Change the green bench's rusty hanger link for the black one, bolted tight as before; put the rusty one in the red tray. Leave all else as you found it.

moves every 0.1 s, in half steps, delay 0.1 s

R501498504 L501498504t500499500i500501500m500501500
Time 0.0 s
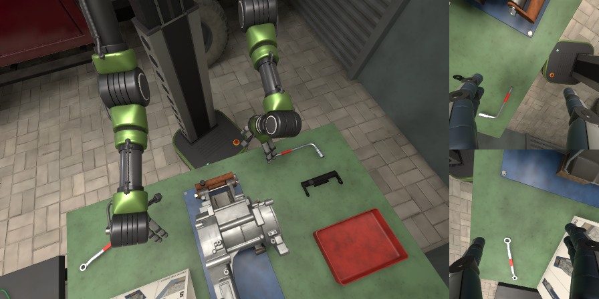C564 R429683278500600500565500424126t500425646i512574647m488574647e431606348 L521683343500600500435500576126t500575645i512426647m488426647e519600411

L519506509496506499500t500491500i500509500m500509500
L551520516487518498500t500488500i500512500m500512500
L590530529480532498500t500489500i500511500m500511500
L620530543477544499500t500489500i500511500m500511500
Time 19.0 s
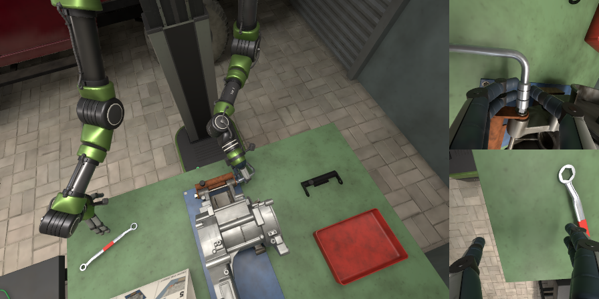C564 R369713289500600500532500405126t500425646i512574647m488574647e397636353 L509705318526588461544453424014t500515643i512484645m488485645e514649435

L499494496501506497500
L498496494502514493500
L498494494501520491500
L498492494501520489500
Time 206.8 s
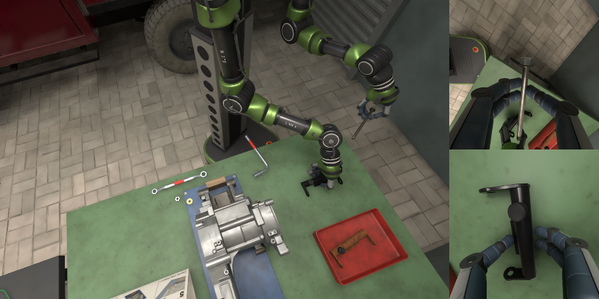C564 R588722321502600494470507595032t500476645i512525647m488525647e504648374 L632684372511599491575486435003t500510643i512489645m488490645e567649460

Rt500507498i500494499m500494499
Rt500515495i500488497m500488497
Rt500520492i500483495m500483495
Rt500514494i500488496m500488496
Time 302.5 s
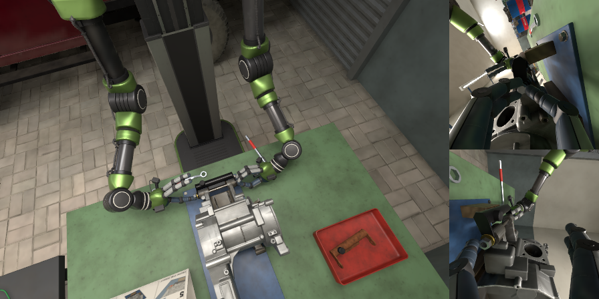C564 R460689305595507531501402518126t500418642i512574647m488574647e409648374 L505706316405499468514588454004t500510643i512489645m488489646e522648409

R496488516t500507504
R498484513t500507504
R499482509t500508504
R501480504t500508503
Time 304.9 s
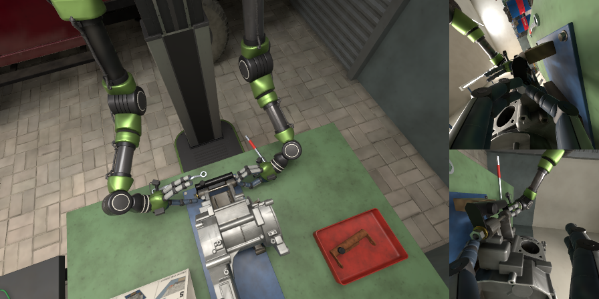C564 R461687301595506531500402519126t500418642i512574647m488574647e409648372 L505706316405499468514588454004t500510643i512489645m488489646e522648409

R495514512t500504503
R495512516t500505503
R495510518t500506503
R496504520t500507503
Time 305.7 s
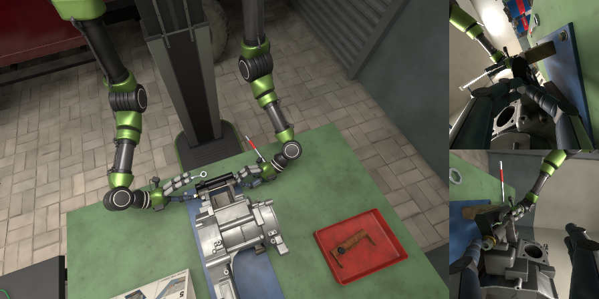C564 R460689305595507531501402519126t500421644i512574647m488574647e409648375 L505706316405499468514588454004t500510643i512489645m488489646e522648409

R499482511t500509504
R500480506t500510504
R503478501
R503480495t500508503
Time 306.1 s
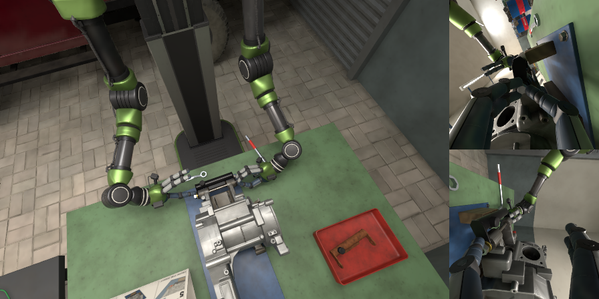C564 R459687307595507531502402517126t500426646i512574647m488574647e409648378 L505706316405499468514588454004t500510643i512489645m488489646e522648409

R503482491t500505501
R505486488
R507488483t500502500
R509492482t500499500
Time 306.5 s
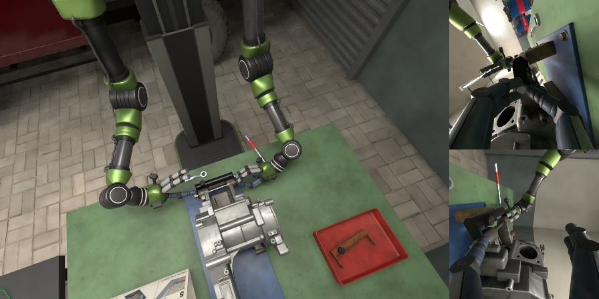C564 R459684306595507531502401517126t500431647i512574647m488574647e409648377 L505706316405499468514588454004t500510643i512489645m488489645e522647408

R509498482t500497499
R508504485t500496499
R508508485t500495498
R507512487t500493498
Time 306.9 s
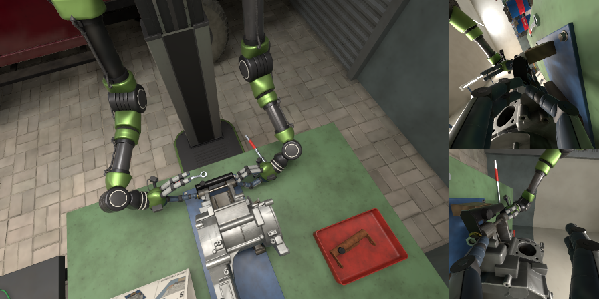C564 R460684303595507532502402518126t500432648i512574647m488574647e409648374 L505706316405499468514588454004t500510643i512489645m488489645e522647408

R506518492t500491497
R505522496t500489496
R503524503t500486495
R501522510t500485494
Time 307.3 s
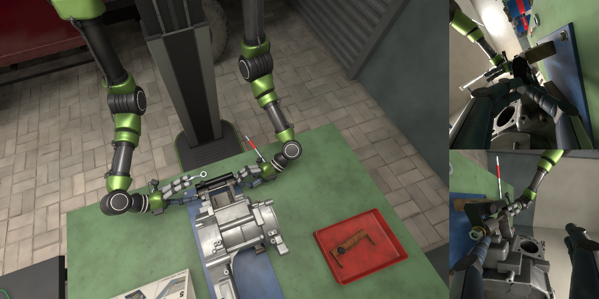C564 R461686301595507531501402519126t500432648i512574647m488574647e409648372 L505706316405499468514588454004t500510643i512489645m488489646e522647408

R497520518t500488494
R494514521
R494510521
R494508514t500502501
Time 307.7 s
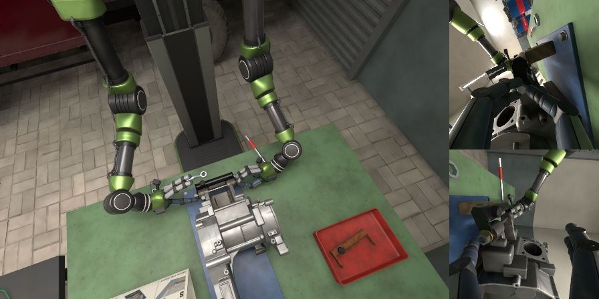C564 R461689303595507531501402519126t500417642i512574647m488574647e409648373 L505706316405499468514588454004t500510643i512489645m488489646e522648409

R497512509t500504502
R497514503t500506503
R496516501t500506503
R494514502
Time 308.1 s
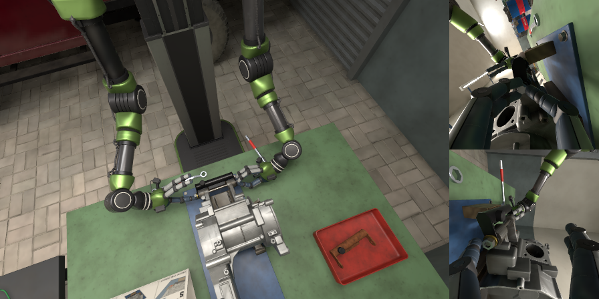C564 R460691304595506531501402518126t500422644i512574647m488574647e409648374 L505706316405499468514588454004t500510643i512489645m488489646e522648409

hold
hold
hold
hold
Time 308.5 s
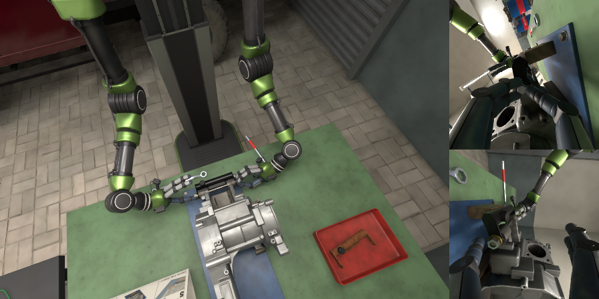C564 R460692304595506531501402518126t500425645i512574647m488574647e409648373 L505706316405499468514588454004t500510643i512489645m488489646e522648409

hold
hold
hold
hold
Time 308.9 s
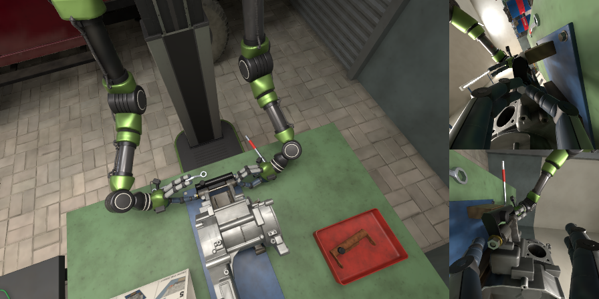C564 R460692304595507531501402518126t500425645i512574647m488574647e409648373 L505706316405499468514588454004t500510643i512489645m488489646e522648409

hold
R503494501
R503488501
R503486503
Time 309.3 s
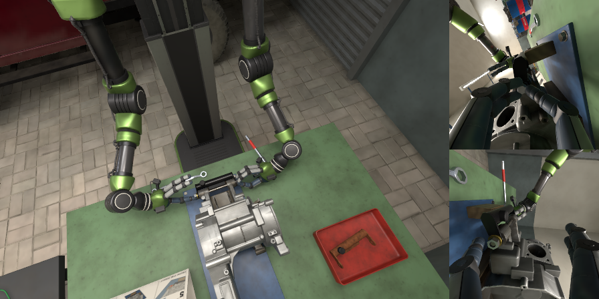C564 R460692304595507531501402518126t500425645i512574647m488574647e409648373 L505706316405499468514588454004t500510643i512489645m488489646e522648409

R503486503
R500486508
R498486513
R495484516
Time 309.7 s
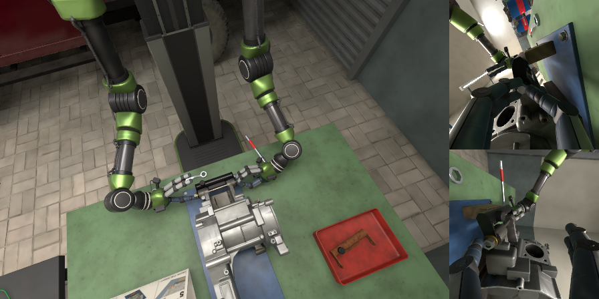C564 R460690305595507531501402518126t500423645i512574647m488574647e409648374 L505706316405499468514588454004t500510644i512489645m488489646e522648409

R495484516t500504502
R495482512
R499482509t500506503
R501480504t500507503
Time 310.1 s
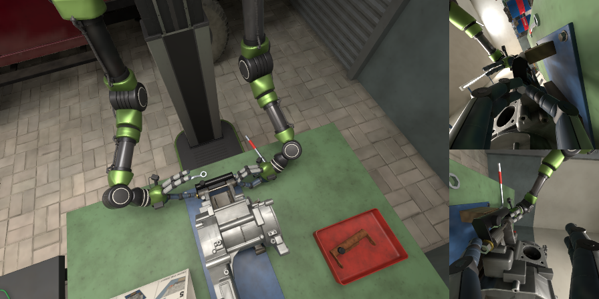C564 R459688307595507531501402518126t500421644i512574647m488574647e409648377 L505706316405499468514588454004t500510643i512489645m488489646e522648409

R502480499t500508503
R504480492
R505482488t500506502
R505486484
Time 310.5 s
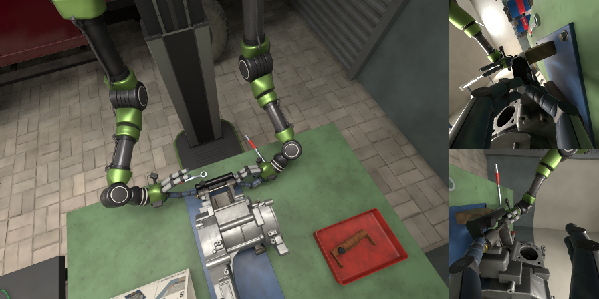C564 R459685307595507532502401517126t500427646i512574647m488574647e409648378 L505706316405499468514588454004t500510643i512489645m488489645e522647408

R506488479
R507494477t500501501
R509500481t500498500
R508506485t500496499
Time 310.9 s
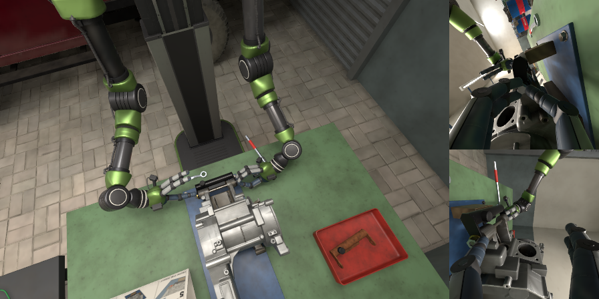C564 R460683304595507532502401517126t500431648i512574647m488574647e409648375 L505706316405499468514588454004t500510643i512489645m488489645e522647408

R507510489t500495498
R508516491t500493497
R506520494t500491496
R506522498t500488495
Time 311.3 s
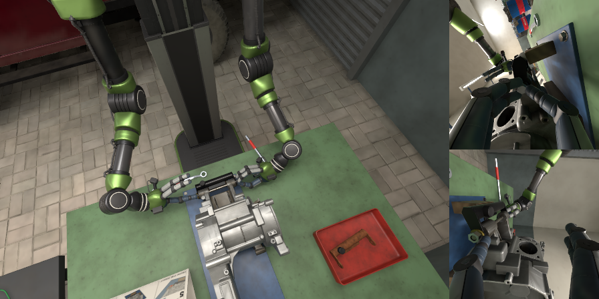C564 R460684302595507531502402518123t500434649i512574647m488574647e409648373 L505705316405499468514588454004t500510644i512489645m488490645e522647408

R504524505t500485494
R500524513t500484493
R495520518t500487494
R493514523t500491496
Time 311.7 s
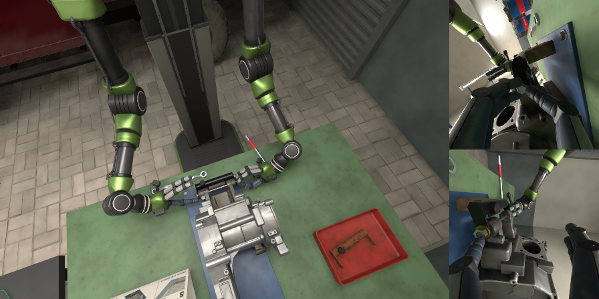C564 R461688302595507531501402519126t500422644i512574647m488574647e409648372 L505706315405499468514588454004t500510643i512489646m488489646e522648408

R494506521t500497499
R495502518t500504502
R495498516t500508504
R495492516
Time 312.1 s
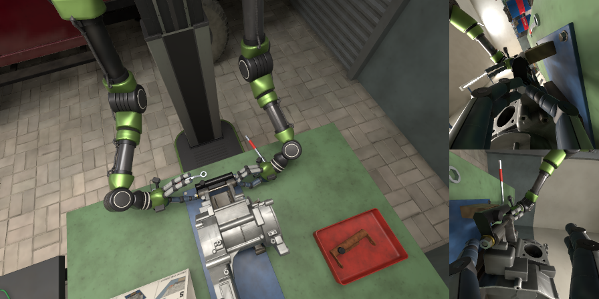C564 R460689305595507531501402518126t500418642i512574647m488574647e409648374 L505706316405499468514588454004t500510643i512489645m488489646e522648409

R495488516t500506503
R496484514t500506503
R499482509t500508504
R501480504t500508503
